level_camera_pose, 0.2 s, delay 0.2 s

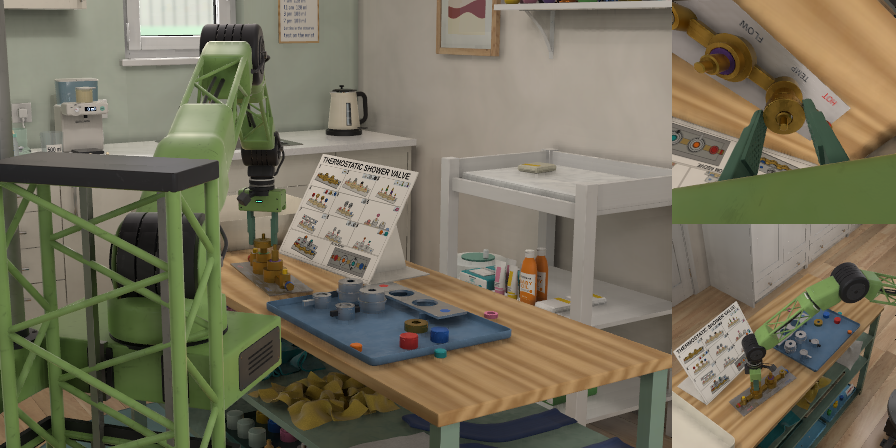R -184 549 2431, 1 100 0, -96 1 26, 47. Base. Camera 628, 0 20 98, 100 0 0
R454637858501600500404501526047 B500500500

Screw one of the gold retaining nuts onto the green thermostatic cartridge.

R454640858501600500404501526037
